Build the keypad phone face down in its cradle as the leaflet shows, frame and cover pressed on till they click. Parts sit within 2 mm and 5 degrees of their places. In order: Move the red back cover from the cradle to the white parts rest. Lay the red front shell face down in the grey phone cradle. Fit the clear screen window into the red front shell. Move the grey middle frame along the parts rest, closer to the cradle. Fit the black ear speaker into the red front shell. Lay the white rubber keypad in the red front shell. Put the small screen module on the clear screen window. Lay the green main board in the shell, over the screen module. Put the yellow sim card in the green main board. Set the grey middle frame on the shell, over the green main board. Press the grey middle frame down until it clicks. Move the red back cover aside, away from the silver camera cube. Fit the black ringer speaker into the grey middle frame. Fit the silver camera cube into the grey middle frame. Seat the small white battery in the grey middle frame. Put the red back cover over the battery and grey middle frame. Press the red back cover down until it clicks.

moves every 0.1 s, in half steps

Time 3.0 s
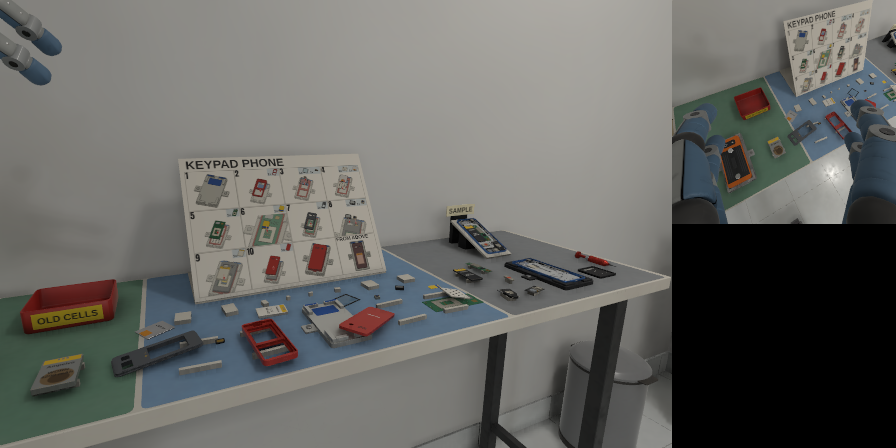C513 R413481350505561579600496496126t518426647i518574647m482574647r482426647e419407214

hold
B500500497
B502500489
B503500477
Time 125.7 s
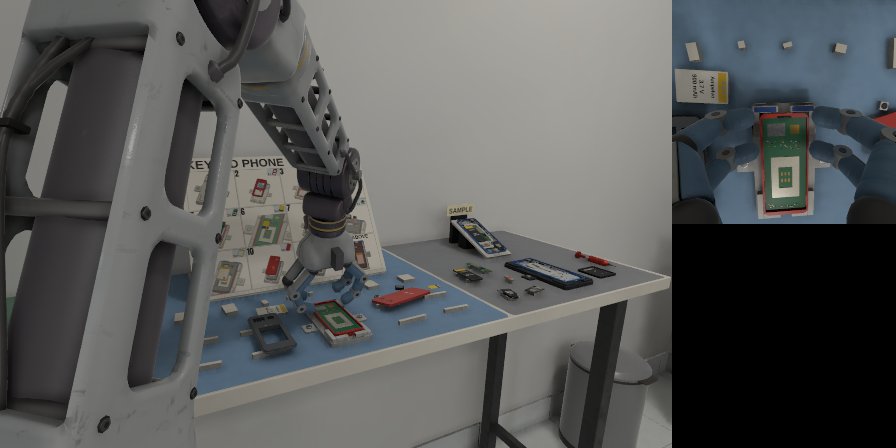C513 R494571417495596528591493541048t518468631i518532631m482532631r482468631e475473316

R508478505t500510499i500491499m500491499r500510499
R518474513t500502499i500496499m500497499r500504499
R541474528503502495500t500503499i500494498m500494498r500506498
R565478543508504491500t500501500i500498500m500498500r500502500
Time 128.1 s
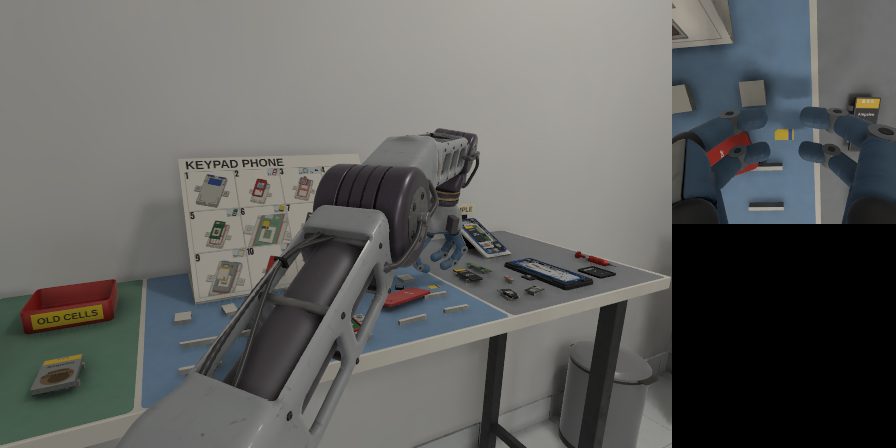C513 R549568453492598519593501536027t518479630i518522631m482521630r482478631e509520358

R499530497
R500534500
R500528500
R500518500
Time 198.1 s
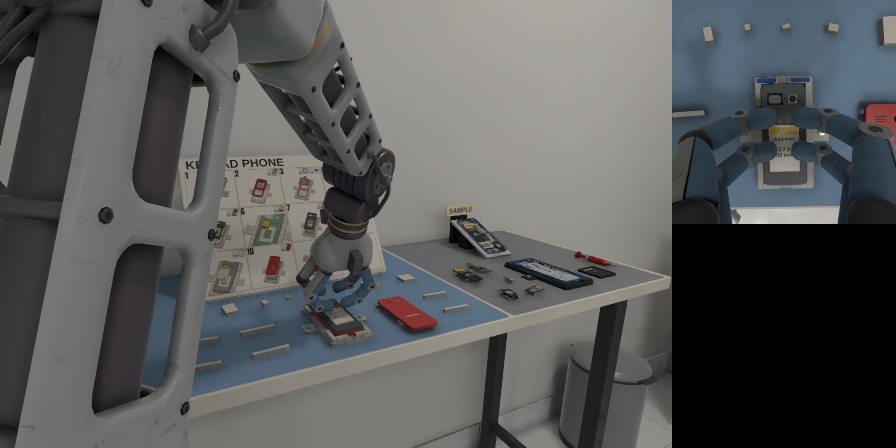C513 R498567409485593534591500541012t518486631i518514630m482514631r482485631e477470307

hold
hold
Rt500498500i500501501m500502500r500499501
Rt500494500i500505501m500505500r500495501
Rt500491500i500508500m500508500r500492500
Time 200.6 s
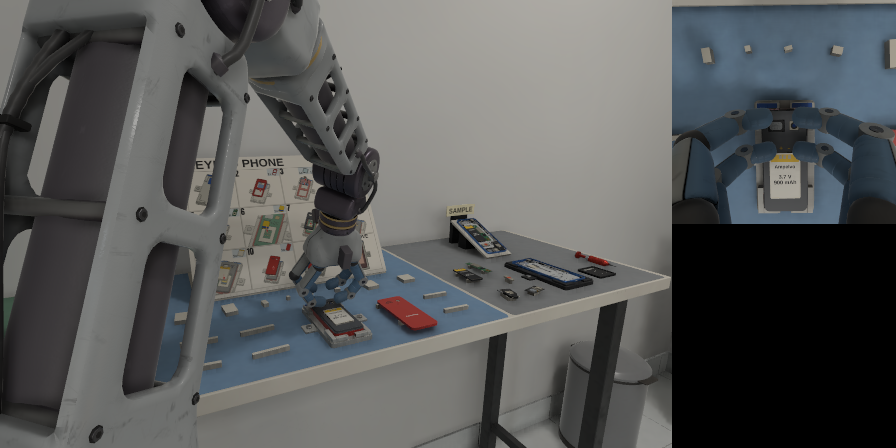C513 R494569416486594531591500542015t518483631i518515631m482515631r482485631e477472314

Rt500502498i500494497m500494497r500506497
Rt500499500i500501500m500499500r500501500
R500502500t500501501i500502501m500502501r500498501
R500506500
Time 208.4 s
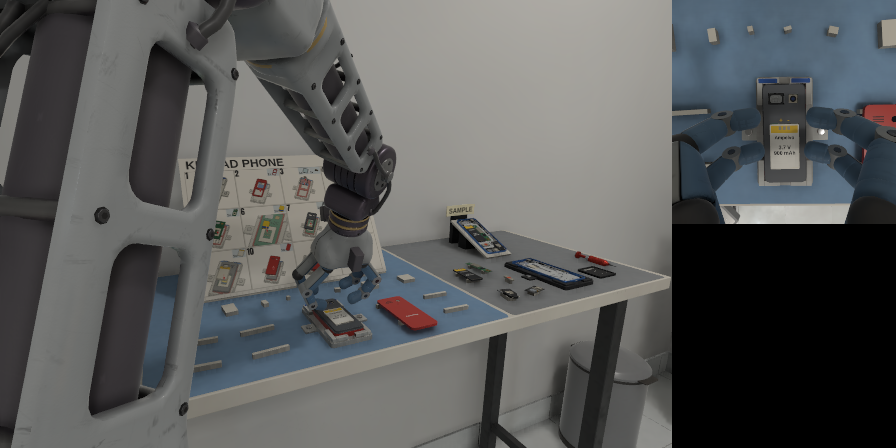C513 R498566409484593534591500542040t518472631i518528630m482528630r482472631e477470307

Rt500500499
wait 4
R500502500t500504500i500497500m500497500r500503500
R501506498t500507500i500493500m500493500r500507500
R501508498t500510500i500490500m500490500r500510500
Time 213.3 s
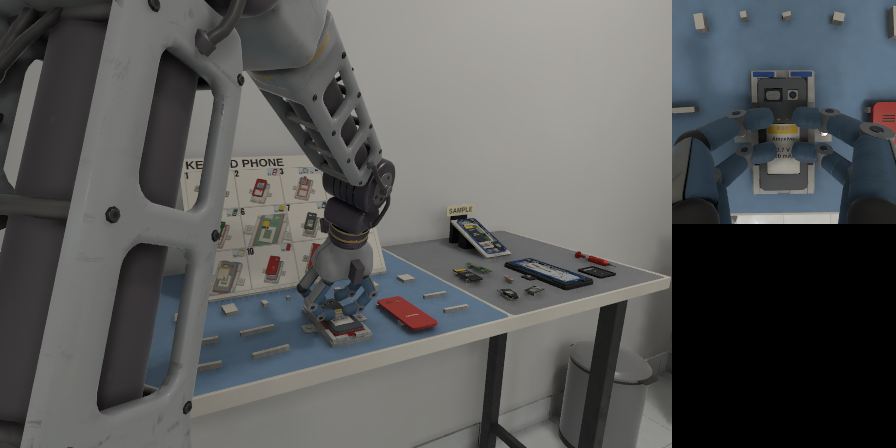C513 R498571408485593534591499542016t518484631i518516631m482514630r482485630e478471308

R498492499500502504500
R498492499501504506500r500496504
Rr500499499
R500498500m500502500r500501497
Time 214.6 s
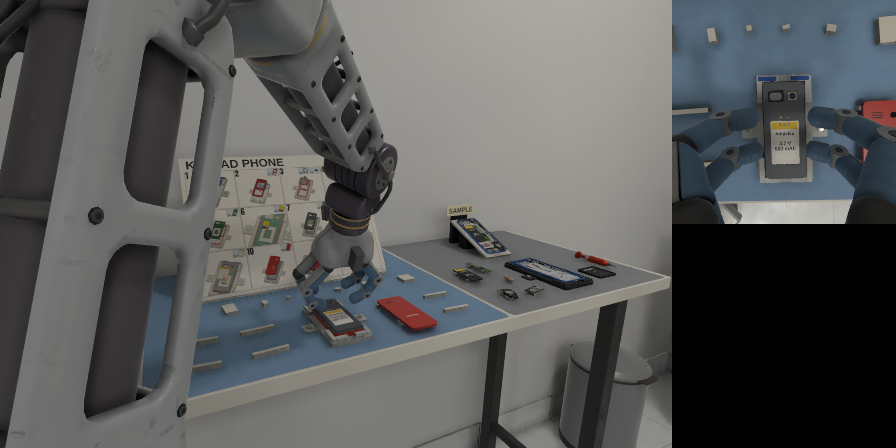C513 R498566408484593535591500541043t518471631i518529631m482529631r482471631e477470306

hold
hold
R506486501t500497501i500503501m500503501r500497501
R517474506
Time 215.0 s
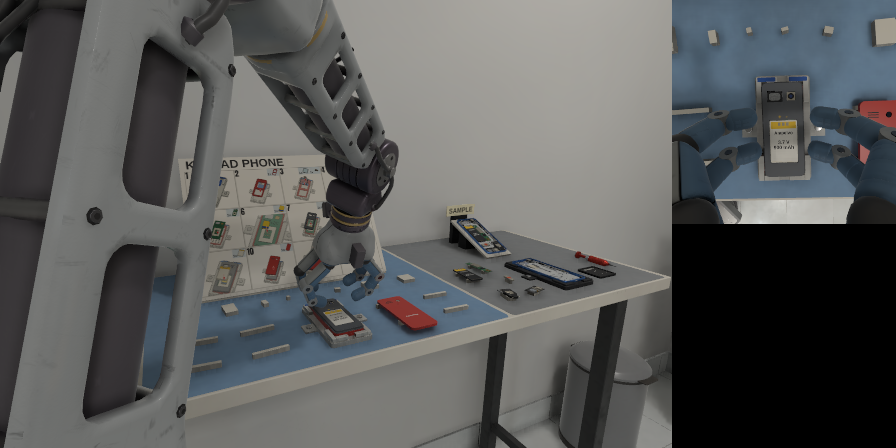C513 R499564408484593535591500541047t518469632i518531631m482531632r482469631e477470306

R547468515506502494500r500497501
R577476524511502490500
R597486530512502491500
R601498530513500498500
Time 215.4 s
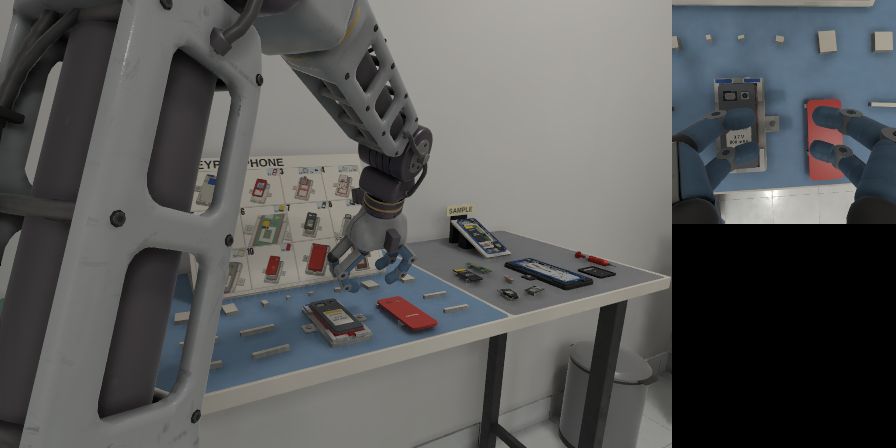C513 R515559414489591541592493539049t518467632i518533632m482533632r482467632e481471308

R588508524511498509500
R570516520508498517500
R544520513505498515500
R522518507504498509500
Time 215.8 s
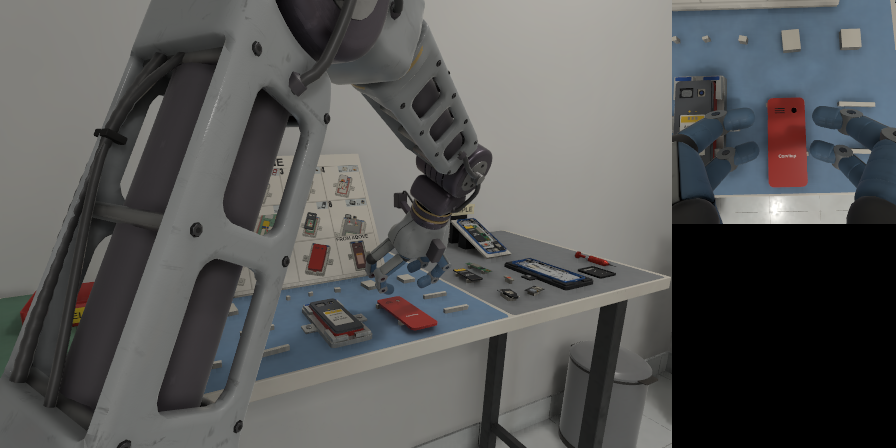C513 R528562417480587545591500541050t518467632i518533632m482533632r482467632e491475315

R506510501
hold
hold
hold
R500512500498500499500
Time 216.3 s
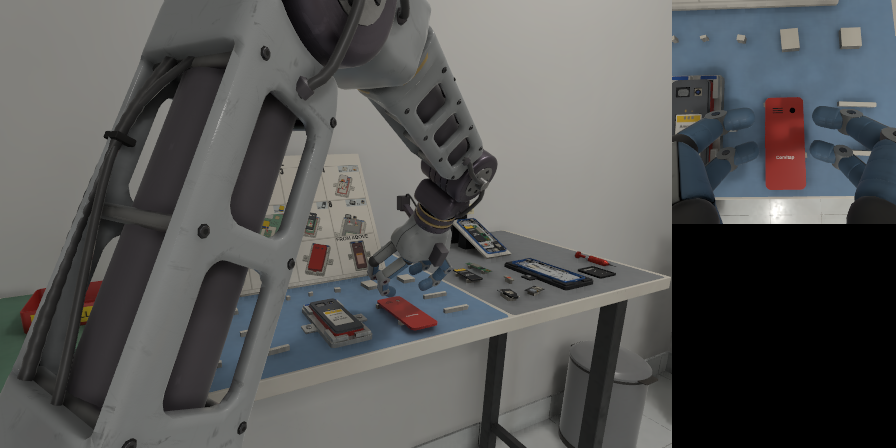C513 R528563417479586546591501541050t518467632i518533632m482533632r482467632e492476315

R500524500
R500536500
R500538500
R500532500
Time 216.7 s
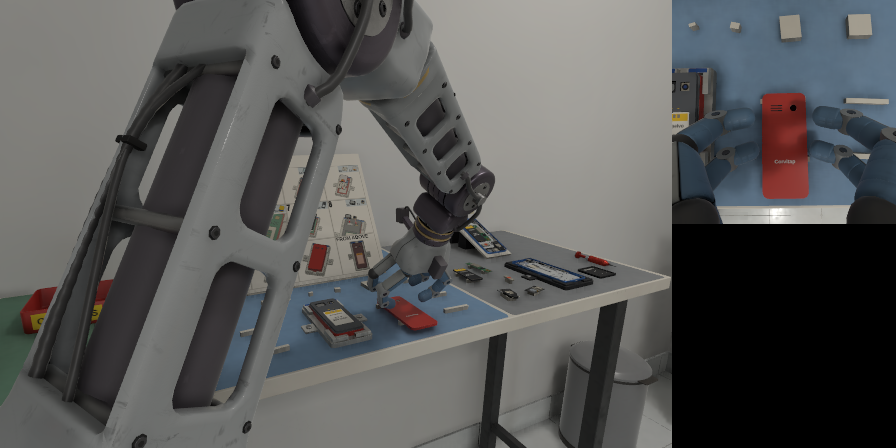C513 R528570418479587545591501541050t518467632i518533632m482533632r482467632e493477317

R498520499
R500508500
hold
R500500500
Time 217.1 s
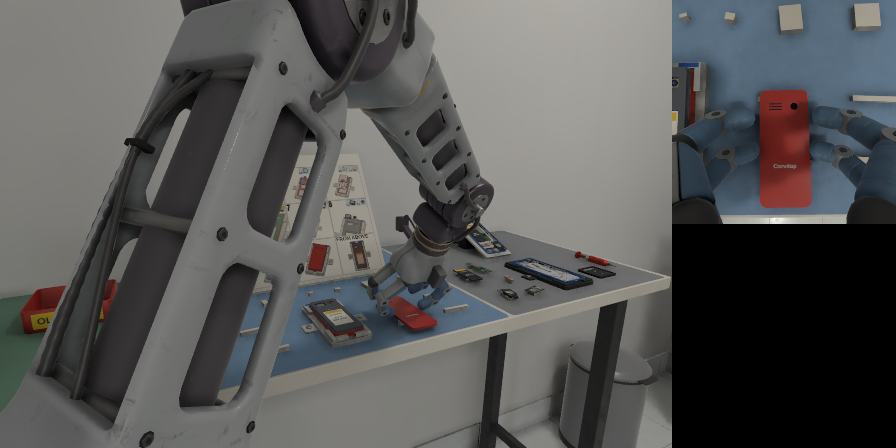C513 R528572417479587545591501541050t518467632i518533632m482533632r482467632e494478318

hold
Rt500502499i500498499m500499499r500502499
Rt500505499i500495499m500495499r500505499
hold
hold
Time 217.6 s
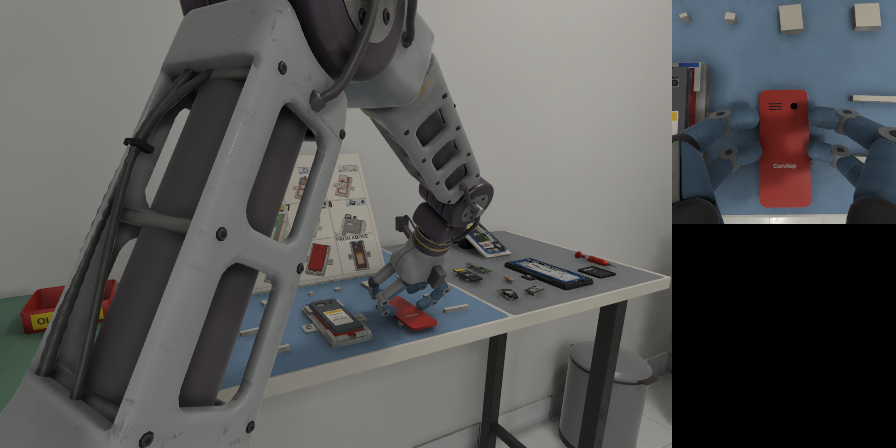C513 R528572417479587545591501541041t518472631i518529631m482530631r482470631e494478318

hold
Rm500497499r500503499
Rm500496499r500504499
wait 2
R500490500m500495499r500505499
R496478500m500495498r500505498
R482462496499500497500m500494498r500506498
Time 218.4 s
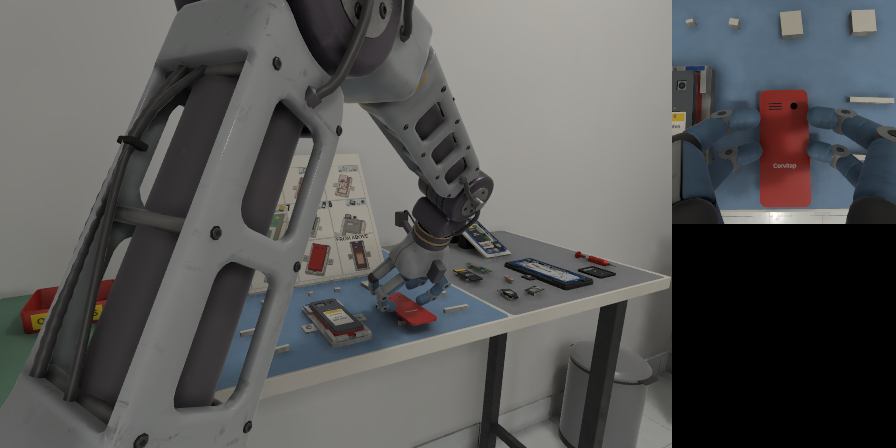C513 R527569417479587545591500541040t518472631i518528631m482530631r482470631e493477317

R462454493501500494500
R432458484502502489500m500493498r500507498
R408472478501502487500
R400488475501500494500m500492497r500508497
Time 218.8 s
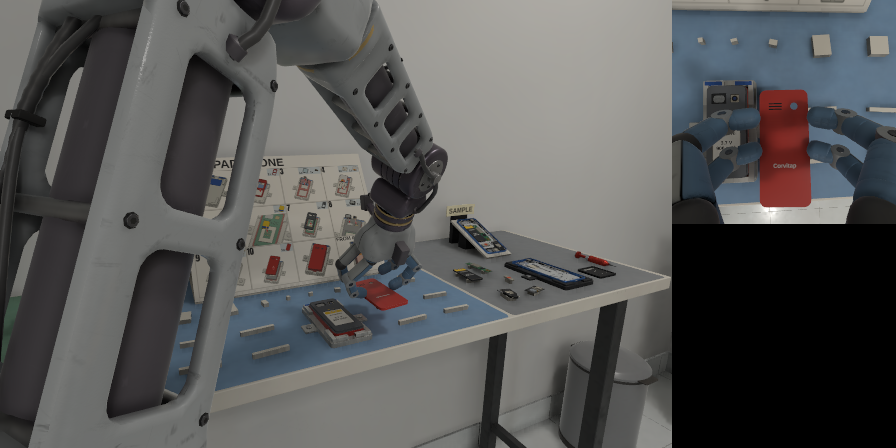C513 R512562414486588546591493540040t518472631i518528631m482530631r482470631e483471309

R407502475502498504500
R426516480502498508500
R443522486502496508500m500491497r500509497
R469524493
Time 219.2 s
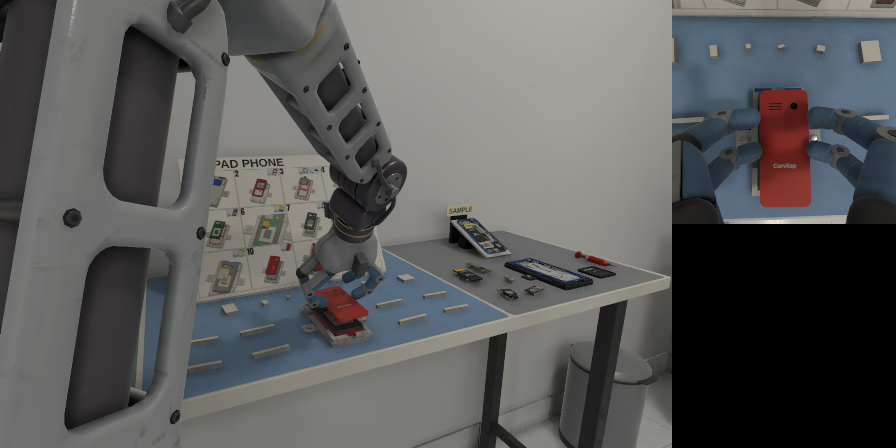C513 R498565410481586547591497542040t518472631i518528631m482530631r482470631e477469303

R486518496m500490496r500510496
R496512500
Rm500489496
Rr500511496
Rm500489496
Rm500488495r500512495
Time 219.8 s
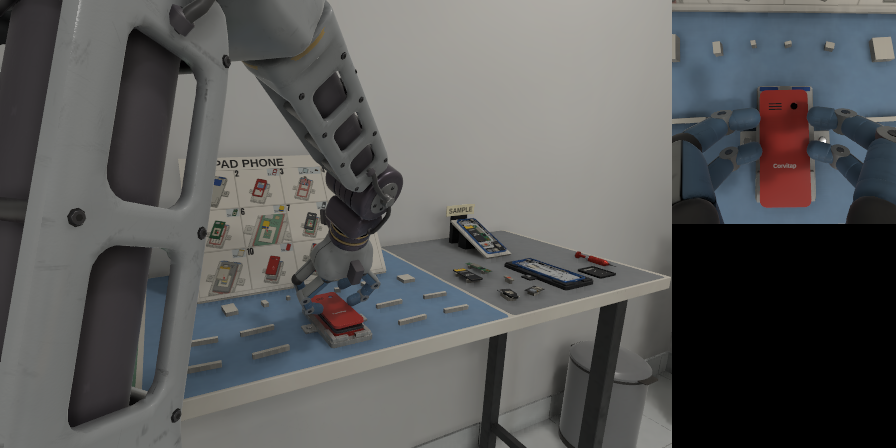C513 R497567410481586547591497542040t518472631i518528631m482530631r482470631e477469303

R500504500502500501500
R502506501m500487495r500513495
R502508501
R501506503m500487495
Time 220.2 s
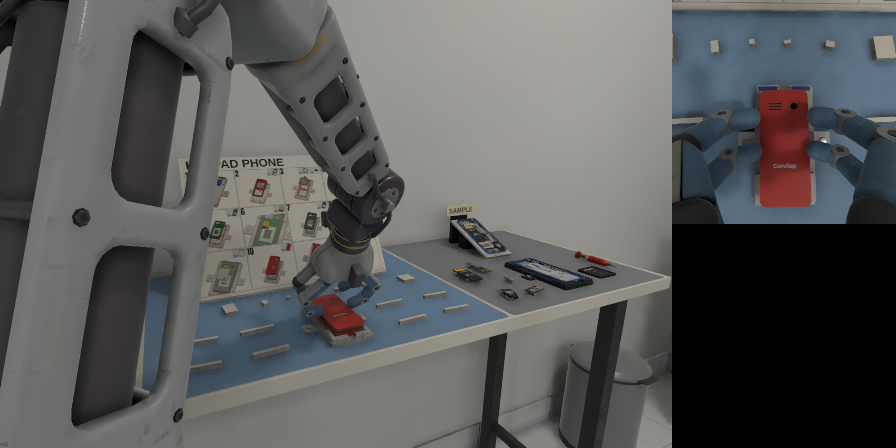C513 R497568410480585548591497542040t518472631i518528631m482530631r482470631e477469304

R501504503m500486494r500514494
R501502506499500502500
R502504504497500505500
R502506501493500507500m500485494r500515494
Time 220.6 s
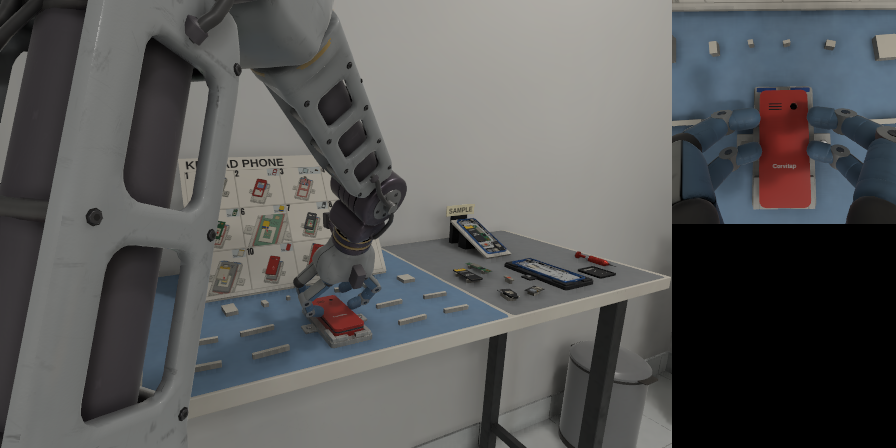C513 R497569411478586547591500542040t518472631i518528631m482530631r482470631e478470305

Rm500485494
R500500500497500501500m500484493r500516493
hold
Rr500517493
Rt500498500i500502500m500486493r500514493
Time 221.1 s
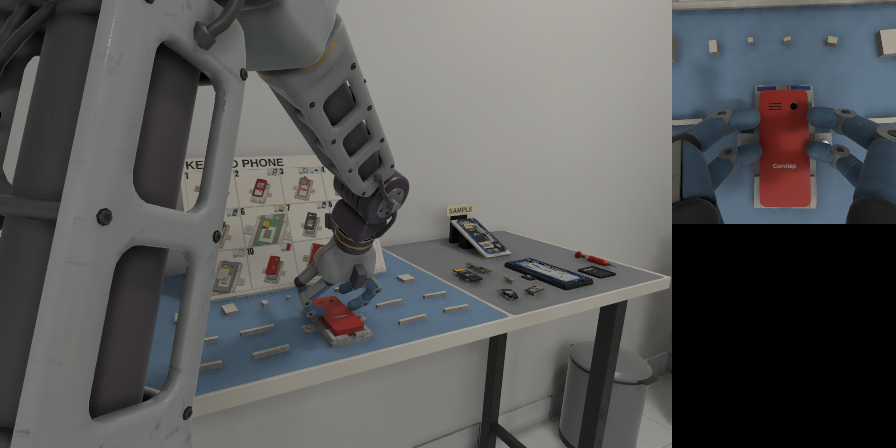C513 R497569411478586545591502542040t518472631i518528631m482530631r482470631e478470307

Rt500494502i500506502m500489496r500511496
Rt500493504i500507504m500491500r500510500
Rm500492501r500509501
Rm500493501r500508501
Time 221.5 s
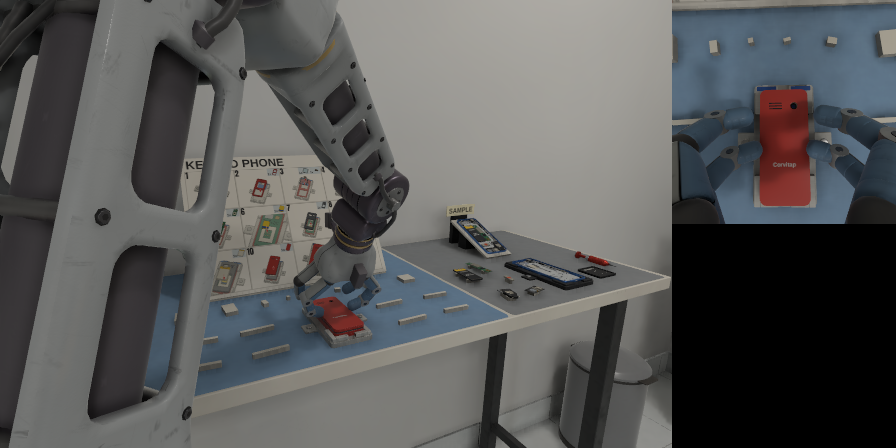C513 R497569411478586545591502542054t518465635i518535634m482529633r482470633e478470306

Rm500494501r500506500
Rm500496501r500505500
Rm500497500r500504500
Rm500498500r500503500
Rm500500501r500502500
Rm500501501r500501500
Rm500502501r500499500
Rm500503501
Rm500504501r500497500
Rm500504501r500497501
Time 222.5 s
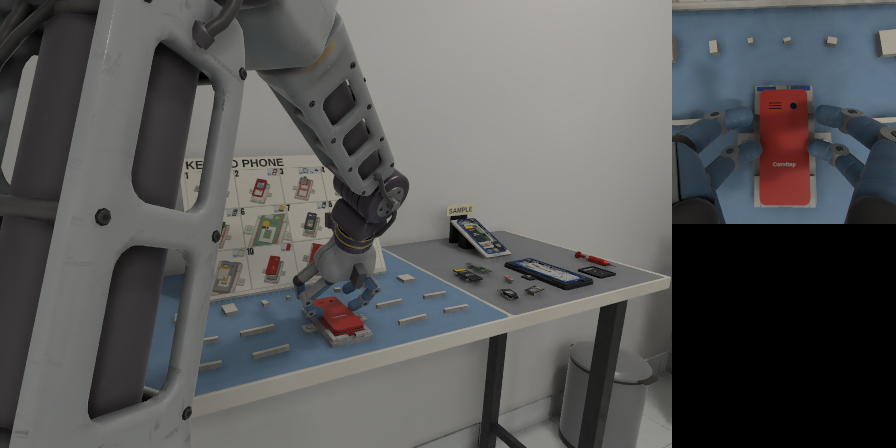C513 R497569411478587545591502542054t518465635i518535635m482532635r482470634e478470306

Rm500504500r500496501
Rr500497501
hold
Rr500498500
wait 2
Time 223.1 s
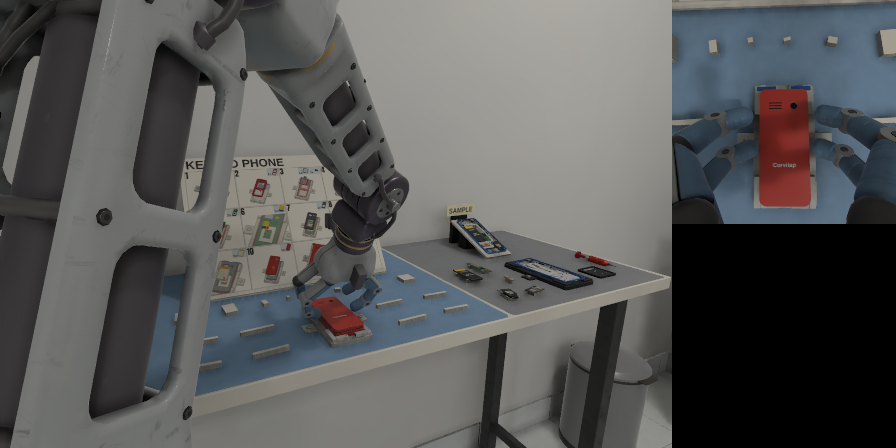C513 R497569411478586545591502542054t518465635i518535635m482535635r482465635e478470307

R500492500t500504496i500496496m500496496r500503496
R499484502t500507496i500493496m500493496r500507496
R498490503t500509496i500495496m500495496r500505496
R495504504499498497500t500506499i500496499m500496499r500504499
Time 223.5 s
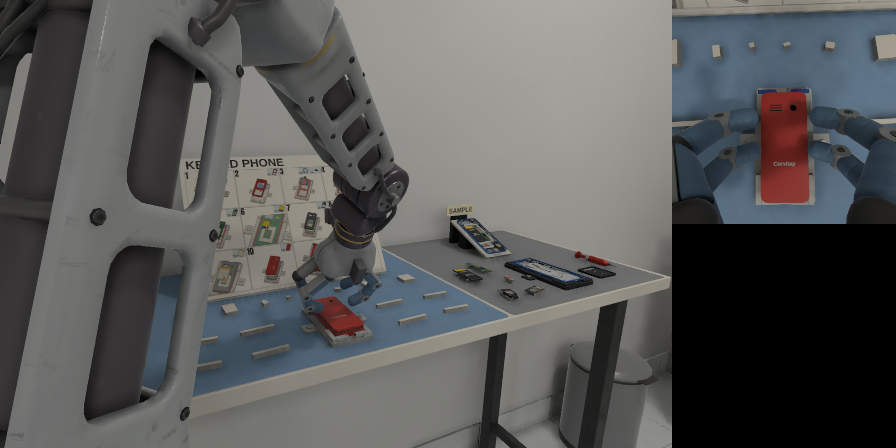C513 R497567411478586545591502542042t518472631i518530631m482530631r482470631e478470306

Rt500498499i500496499m500496499r500503499
Rt500497500i500496500m500496500r500504500
Rt500501500m500497500
Rt500504500i500499500m500498499r500502499
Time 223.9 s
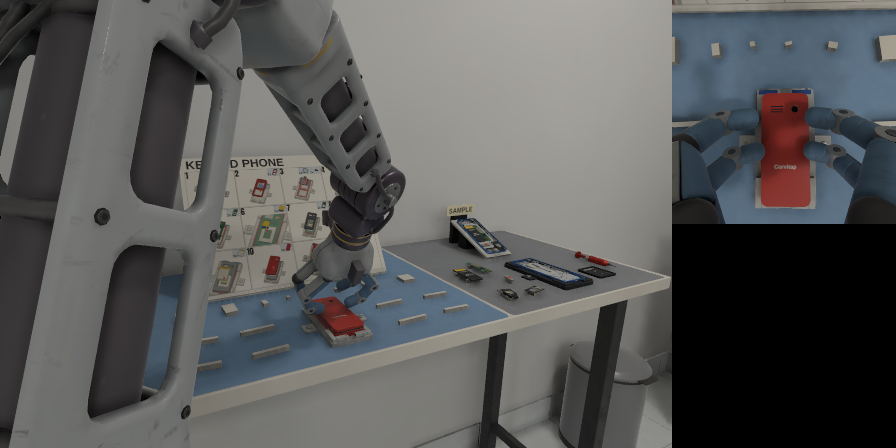C513 R496568412478587545590501543038t518472630i518526630m482526631r482474631e478470306

R500502500t500501500i500499500m500499500r500501500
R500506500m500499500r500501500
R500512500t500501499i500496499m500496499r500505499
R500514500t500501500i500500501m500500501r500501500
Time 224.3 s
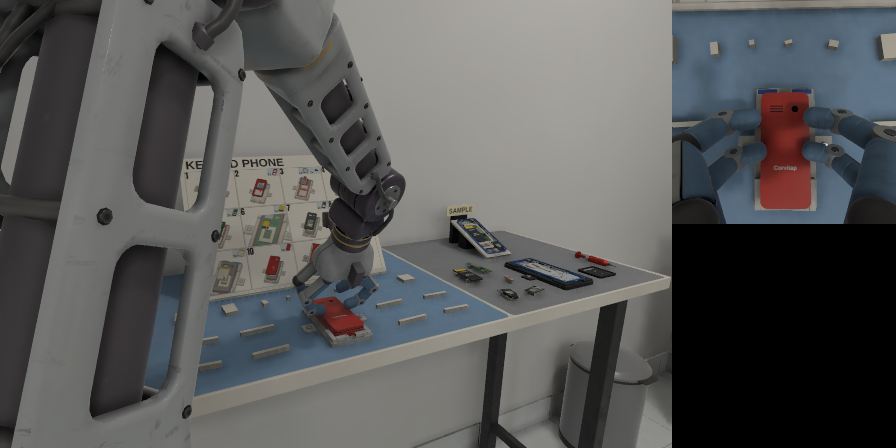C513 R496569412478587545591501542035t518473630i518524630m482524630r482475630e478470307

R500516500t500502500i500501500
R500520500500500500500r500498501
R498522499m500502502r500498502
R498524499
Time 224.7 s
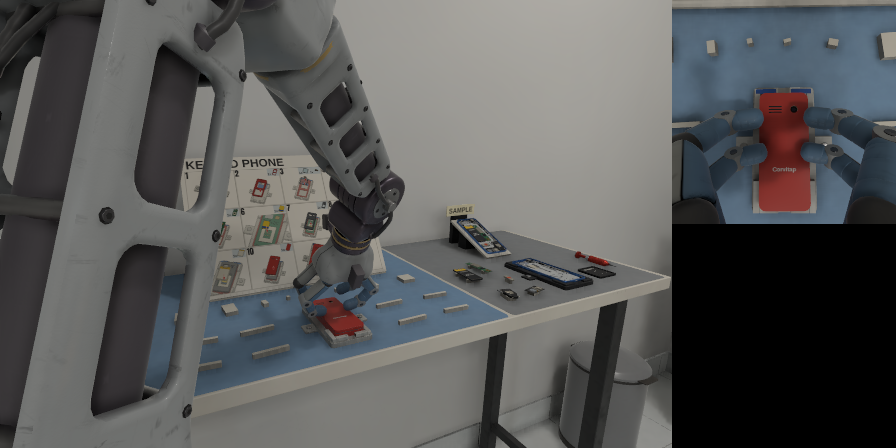C513 R497570412479587545591500542034t518475630i518525630m482523629r482476628e478470307

R498524499m500503503r500498503
R498526499m500503504r500498504
Rr500498505
R499526497m500504505
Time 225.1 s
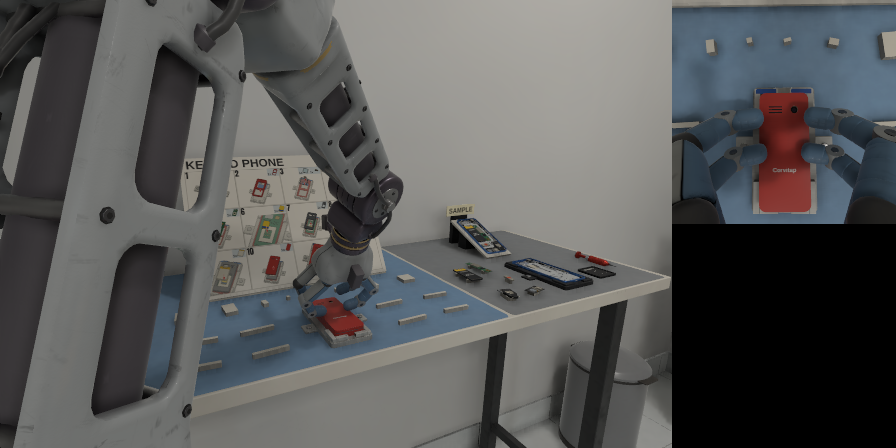C513 R496570412479587545591500542034t518475630i518525630m482524628r482476628e478470307

Rr500497506
Rm500505506
R498528499r500497506
Rm500505506r500497507
Rm500506507r500496507
hold
Rm500507507r500496507
Rr500495507
Rm500508507
R502502501500500500500r500494507
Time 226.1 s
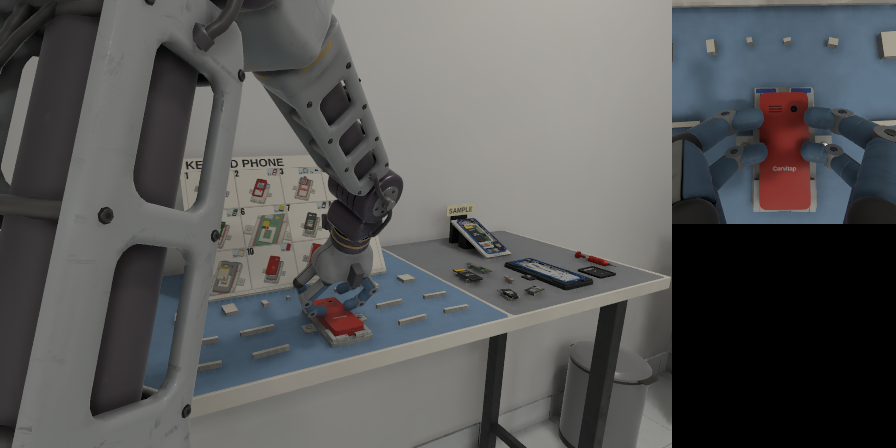C513 R497570412480587544591500542034t518475630i518525630m482523630r482476629e478470307

R500498500502500501500t500496500i500503500m500513506r500490507
R499494502t500493500i500507500m500518504r500485505
R498488499502500504500t500490505i500510505m500520505r500480506
R498476499t500489510i500511510m500511507r500477510
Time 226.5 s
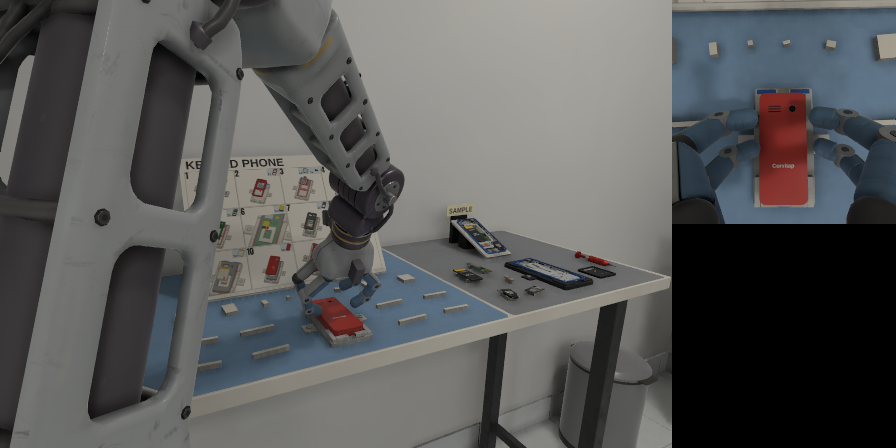C513 R497568411479587544591500542047t518468632i518531632m482540637r482463637e478470306

R500454500t500489513i500511513m500504508r500488509
R499428497t500490511i500510511m500501508r500497507
R499410490501500498500m500500505r500504503
R497402479499500494500
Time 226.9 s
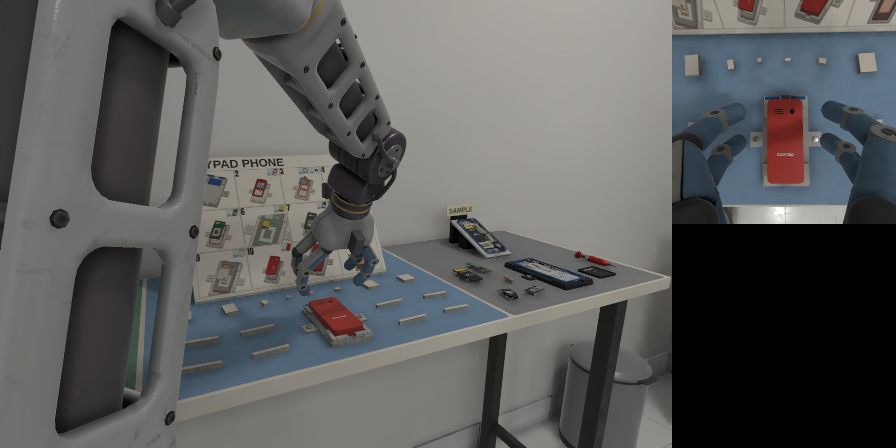C513 R496554410479587545591500542074t518455646i518545646m482546646r482452646e475468300

R492418464497502486500
R485442448494504475500
R484468443491506469500
R483486447490506470500
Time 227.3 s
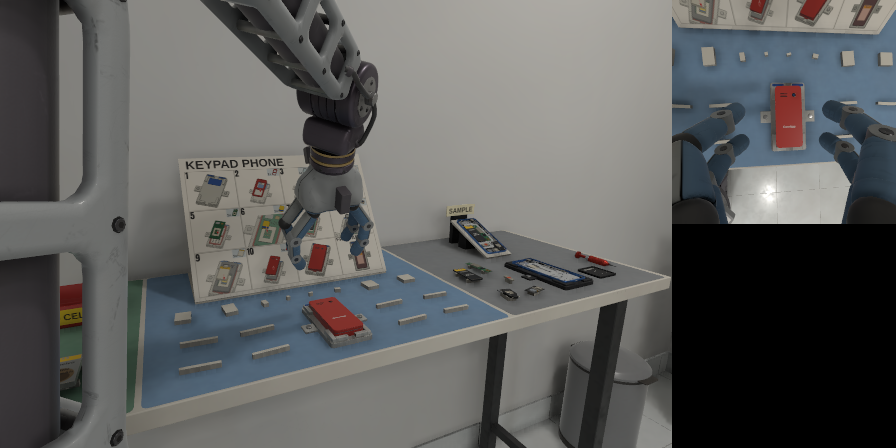C513 R495542402491590542591490540075t518455647i518546646m482546647r482454647e469465287

R488498462493506477500
R493502474496504483500
R496502488
R499500494499500497500
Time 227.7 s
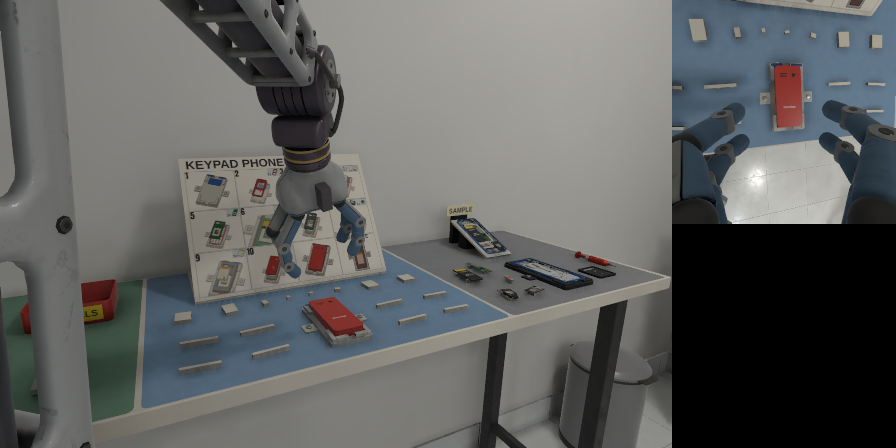C513 R493541394507592539590477537075t518455647i518546646m482546647r482454647e466465280

R500500500
hold
hold
hold
